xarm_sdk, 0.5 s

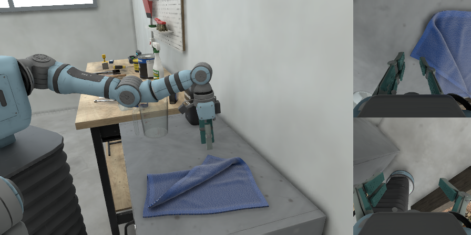R 553 -212 975, 0 0 -100, 0 -100 0, 120. L 536 419 963, 9 0 -100, 51 -86 5, 36. Camera 835 -284 1391, -47 79 -41, 87 49 -5
right.set_servo_cartesian([552.5, -211.7, 975.0, 180.0, 0.0, 0.0])
right.set_gripper_position(850)
left.set_servo_cartesian([536.4, 419.3, 962.5, 177.1, -4.5, 31.1])
left.set_gripper_position(258)

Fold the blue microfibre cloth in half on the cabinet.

right.set_servo_cartesian([552.9, -211.6, 965.2, 180.0, 0.1, 0.0])
left.set_servo_cartesian([535.8, 418.9, 953.5, 177.1, -4.5, 31.2])
